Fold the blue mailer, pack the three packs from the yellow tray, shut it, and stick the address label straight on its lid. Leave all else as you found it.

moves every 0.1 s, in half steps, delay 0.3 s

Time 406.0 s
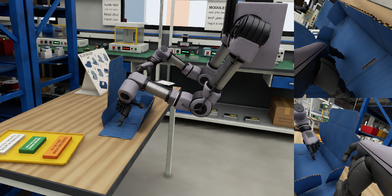C518 R499585604488587452418464455029t515516609i524576610m505544575r489540566l473538559e598579622 L475616533468594509487505401070t515512623i526397625m505457575r489460566l473463559e563581498

R545556408512488526500
R529552422506488525500
R519544439502490520500
R512526465501494510500
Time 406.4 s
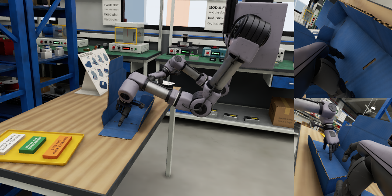C518 R513596584473588461430455445029t515516609i524576610m505544575r489540566l473538559e616589598 L475616533467594508487505401070t515512623i526397625m505457575r489460566l473463559e563581498

hold
R504502500500500500500
hold
R500500500
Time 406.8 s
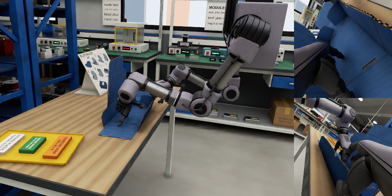C518 R517604570463585462441447439029t515516609i524576610m505544575r489540566l473538559e622590581 L475616533467594508487504401070t515512623i526397625m505457575r489460566l473463559e563581498

R483496504
R467492508
R466492510
R470494507 Lt503493502
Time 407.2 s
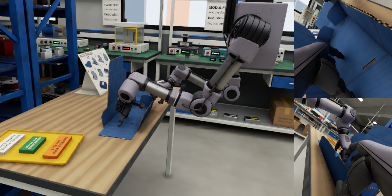C518 R517604570463585462441447439029t515516609i524576610m505544575r489540566l473538559e622590581 L475616533467594508487505401070t515512623i526397625m505457575r489460566l473463559e563581498

R475494506500498500500
R481496505
R491498504500500500500
R504500500t500501499
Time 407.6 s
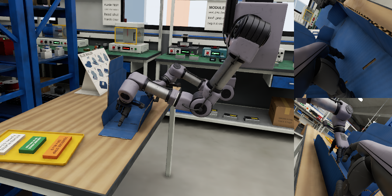C518 R509603572463585462441447439029t515516609i524576610m505544575r489540566l473538559e615590583 L475616533467594509487505401070t515512623i526397625m505457575r489460566l473463559e563581498

R539502493 Lt503492502
R569502486
R557504488 Lt503491503
Lt504490503
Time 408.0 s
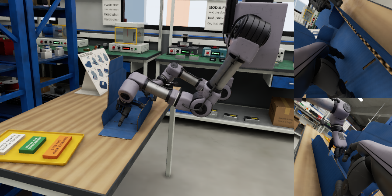C518 R506602573463585461442447439029t516516609i524576610m505544575r489540566l473538559e612590584 L475616533467594508487504401070t515512623i526397625m505457575r489460566l473463559e563581498

R503500499 Lt504489503
hold
R504500505501498498500
R507496535505488496500
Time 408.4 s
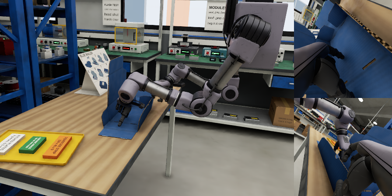C518 R516602571463585462442447439029t516517608i524576610m505544575r489540566l473538559e621590582 L475616533467594508488504401070t515512623i526397625m505457575r489460566l473463559e563581498

R509488569506478494500
R509482604502474492500
R507478622498476492500
R499476631491484495500
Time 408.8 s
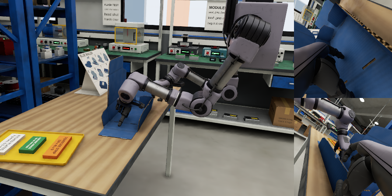C518 R516602573466586461443448436029t516517608i524576610m505544575r489540566l473538559e620590587 L475616533467594508488504401069t515511623i526396625m505457575r489460566l473463559e563581498

R488478634488492497500
R472486630489496498500
R458496627494496501500
R444512614508488502500 Lt504491503
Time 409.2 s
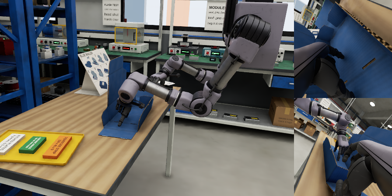C518 R517597598476587456453450427028t516517608i524576610m505544575r489540566l473538559e616580626 L475616533467594508488504401069t515511623i526397625m505457575r489460566l473463559e563581498

R440524602520484503500
R461518556515488502500
R491508515
hold
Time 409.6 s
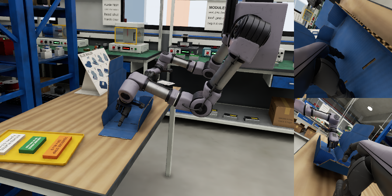C518 R508596626478585453457448426028t516517608i524576610m505544575r489540566l473538559e602569640 L475616533467594508488504401069t515512623i526397625m505457575r489460566l473463559e563581498

R504502498503500499500
hold
Rt500499504i500503505m500500503 Lt504492502
Rt499492511i501511512m500504520r500499511l500499504
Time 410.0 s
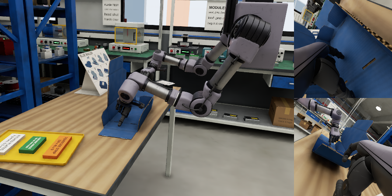C518 R503598633480588457461452421028t516517608i524576610m505544575r489540566l473538559e591565639 L475616533467594508487504401069t515511623i526397625m505457575r489460566l473463559e563581498

Rt499482515i502522515m500525542r500510538l501499523 Lt503492502
Rt500475511i502524509m500549545r498538553l496521545
Rt500479505i501514503m500557530r495564542l489557541
Ri501507499m500536509r495557518l487563520
